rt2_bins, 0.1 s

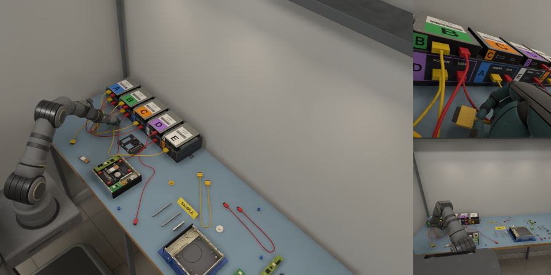R 567 263 26, 30 25 -92, 71 -71 4, 0, tips 15 32 91, 17 43 92, 5 36 58. Base. Camera -40 -820 1203, 55 43 -72, 70 -71 10

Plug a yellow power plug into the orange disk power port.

0 128 128 128 128 128 128 255 128 128 128 128 128 128 128 128 127 128 128 128
